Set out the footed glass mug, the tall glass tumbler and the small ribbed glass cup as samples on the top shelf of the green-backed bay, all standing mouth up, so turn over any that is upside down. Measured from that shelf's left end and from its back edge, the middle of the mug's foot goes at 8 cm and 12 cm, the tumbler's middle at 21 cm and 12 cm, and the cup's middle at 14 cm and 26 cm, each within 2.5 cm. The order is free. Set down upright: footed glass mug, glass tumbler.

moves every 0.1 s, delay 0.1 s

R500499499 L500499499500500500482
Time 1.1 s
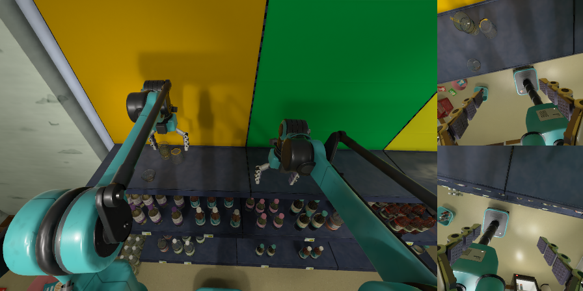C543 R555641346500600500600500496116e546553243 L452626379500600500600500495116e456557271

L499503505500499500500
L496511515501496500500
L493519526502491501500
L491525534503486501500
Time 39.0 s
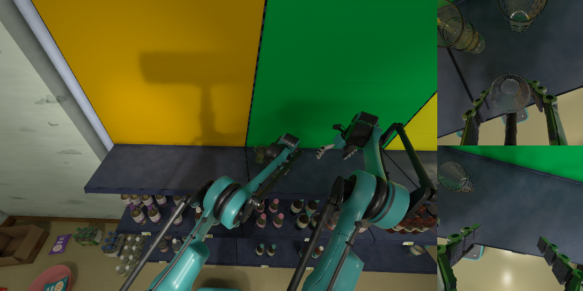C543 R643660396500598517600500496116e582585296 L578686391503599517598501479067e507600302

L500507498
hold
hold
hold
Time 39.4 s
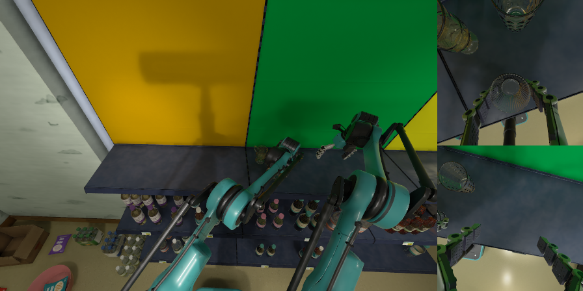C543 R643660396501598517600500496116e582585296 L579689391504599517598500478067e508601302

hold
hold
hold
L497497499
hold
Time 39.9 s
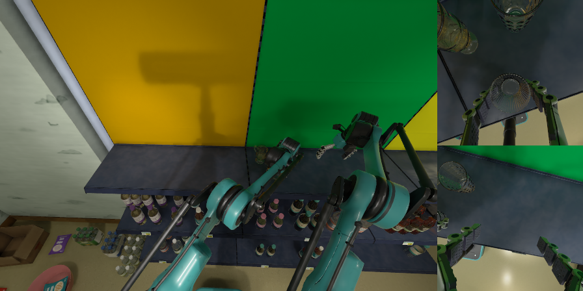C543 R643660396500598517600500496116e582585296 L579689391503599517598500478067e508601302

hold
hold
L498503498
L498507498
L498510498
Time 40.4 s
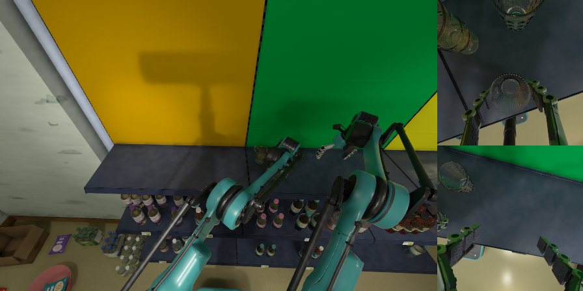C543 R643660396500598517600500496116e582585296 L579689391503599517598500478067e507601302

L499509499
L499506499
L499504498501500499529
L498501498
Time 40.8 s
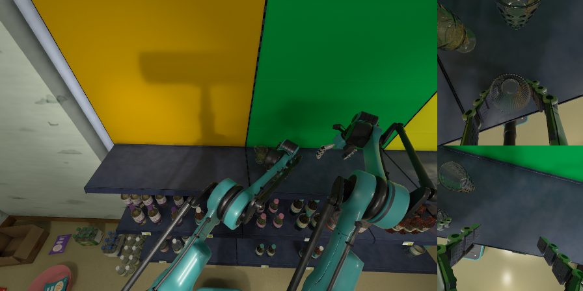C543 R643660396500598517600500496116e582585296 L579692391503599517598500478067e508602303

hold
L498498499500500500500
L499498499
hold
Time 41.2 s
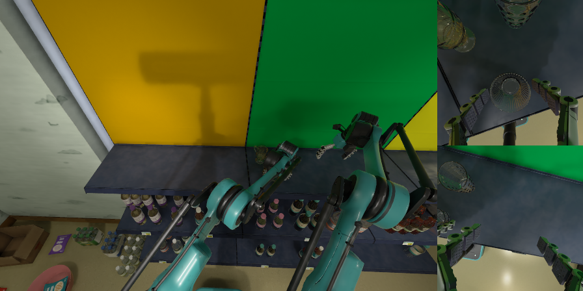C543 R643660396500598517600500496116e582585296 L579693391504598518598500478098e508601303

L499495498
L498481496
L496464493
L492447487
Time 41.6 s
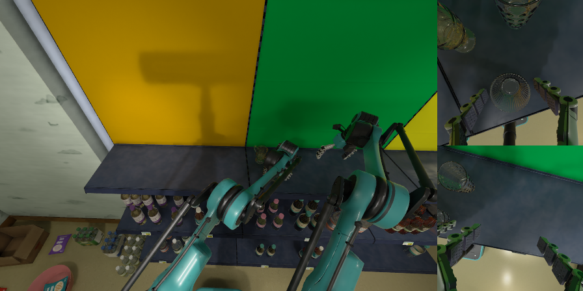C543 R643660396500599517600500496116e582585296 L579692391504598517598500478098e507601302

L487437480500500500518
L480435471
L474438465
L470444461
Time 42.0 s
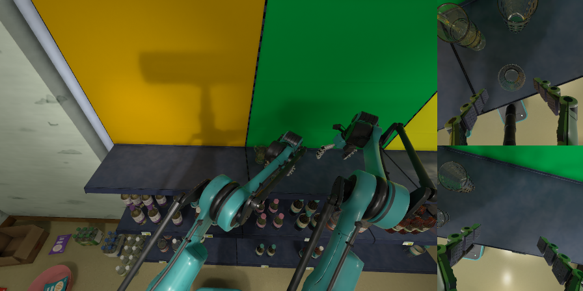C543 R643660396500599517600500496116e582585296 L576675386504598517598500478098e503589297

L469449460
L471456463
L476464469
L484476480
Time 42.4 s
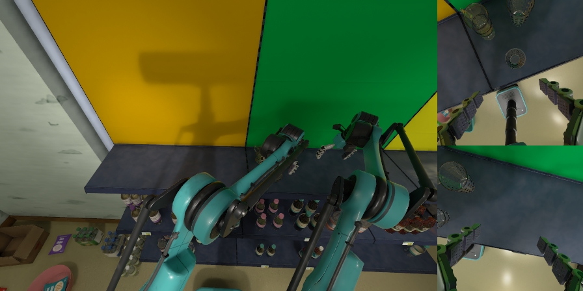C543 R643660396500599517600500496116e583585296 L567658374504598518598500478116e493573285

L491487489
L496495496
hold
hold
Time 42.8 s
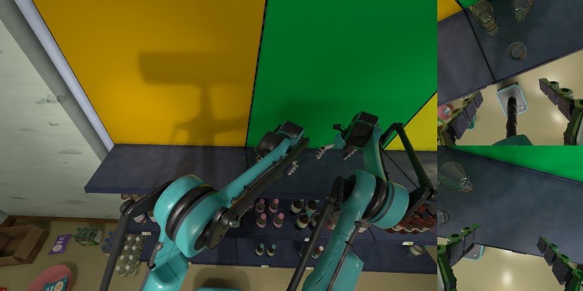C543 R643660396500598517600500496116e583585296 L563652370504598517598500478116e489569281

hold
hold
hold
hold
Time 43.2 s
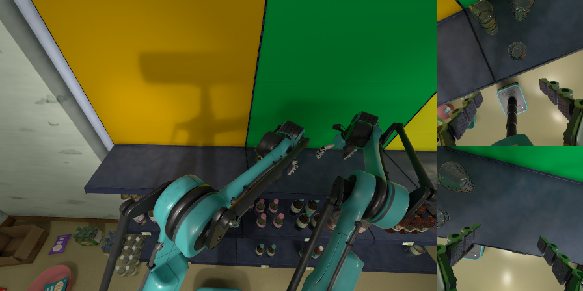C543 R643660396500598517600500496116e582585296 L563652370504598517598500478116e489569281

hold
hold
hold
hold
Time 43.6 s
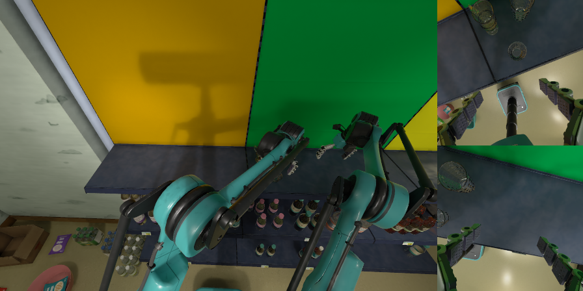C543 R643660396500598517600500496116e583585296 L563652370504598517598500478116e489569281

hold
hold
hold
hold
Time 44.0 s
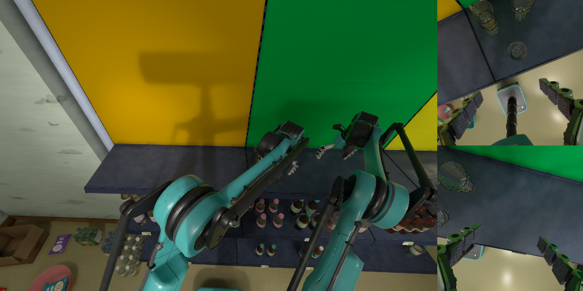C543 R643660396500598517600500496116e583585296 L563652370504598517598500478116e489569281

done
